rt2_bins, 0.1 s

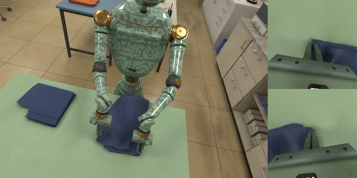R 619 -108 865, 40 -1 -92, 1 -100 2, 2. L 654 139 823, 41 2 -91, 0 -100 -2, 9. Base. Camera 1045 30 1756, -68 1 -74, -14 98 14

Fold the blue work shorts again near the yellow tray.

0 129 134 136 128 128 128 253 128 129 127 128 128 128 244 128 128 128
